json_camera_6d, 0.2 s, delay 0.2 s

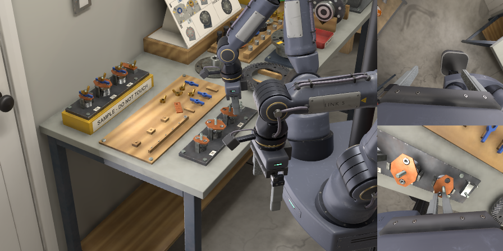R 157 -53 2052, 16 81 56, 5 -58 81, 10. L 169 134 1368, 2 82 58, -21 -56 80, 110. Base. Camera 1210, -1 -82 -58
{"right": {"position": [0.157, -0.053, 2.052], "rotation": [-0.986, 0.102, 0.132, 0.050, -0.578, 0.815], "gripper": 0.010}, "left": {"position": [0.169, 0.134, 1.368], "rotation": [-0.977, 0.137, -0.166, -0.215, -0.561, 0.799], "gripper": 0.110}, "base": [0.000, 0.000, 0.000]}

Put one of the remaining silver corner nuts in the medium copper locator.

{"right": {"position": [0.160, -0.051, 2.053], "rotation": [-0.999, -0.013, 0.052, 0.050, -0.579, 0.814], "gripper": 0.000}, "left": {"position": [0.170, 0.134, 1.368], "rotation": [-0.977, 0.137, -0.166, -0.215, -0.561, 0.799], "gripper": 0.110}, "base": [0.000, 0.000, 0.000]}
